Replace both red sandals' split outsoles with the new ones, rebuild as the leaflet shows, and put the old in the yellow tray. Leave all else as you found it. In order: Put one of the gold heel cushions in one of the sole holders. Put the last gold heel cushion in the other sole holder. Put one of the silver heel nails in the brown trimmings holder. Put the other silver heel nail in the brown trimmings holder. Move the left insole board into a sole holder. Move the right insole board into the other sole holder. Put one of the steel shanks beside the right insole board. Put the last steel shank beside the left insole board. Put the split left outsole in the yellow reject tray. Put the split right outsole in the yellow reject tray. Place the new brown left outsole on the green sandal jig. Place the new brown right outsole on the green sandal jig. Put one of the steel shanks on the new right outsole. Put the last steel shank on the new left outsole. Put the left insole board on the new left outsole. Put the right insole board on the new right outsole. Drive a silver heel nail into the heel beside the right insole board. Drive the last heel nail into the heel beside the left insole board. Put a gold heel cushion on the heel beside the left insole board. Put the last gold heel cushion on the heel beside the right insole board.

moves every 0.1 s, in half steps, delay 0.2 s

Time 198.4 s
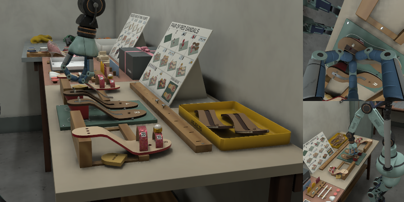C515 R442566554480598495594521526010t500489631i513506633m487506632e418429538

R500500500499500499500
hold
hold
R494510503484496499500
R490518505472492498500
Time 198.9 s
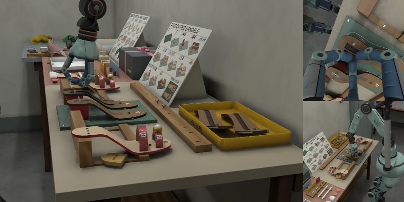C515 R442567554480598494594521526010t500489631i513506633m487506632e418429538

R492518506479494499500
R496514502490496505500
R499508499496496507500
R501502499497494506500t500499500i496499498m504500498
R500500500500490503500i496499497m504499498
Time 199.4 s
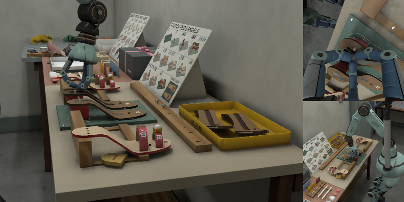C515 R441571554479595479592527528010t500489631i513506633m488505632e421434545

R500500500504492501500i495499497m505499497
R501500499514506505500t500501500
R503502497524518506500t500501500
R506504497520518505500
R506504500507510501500i495499497
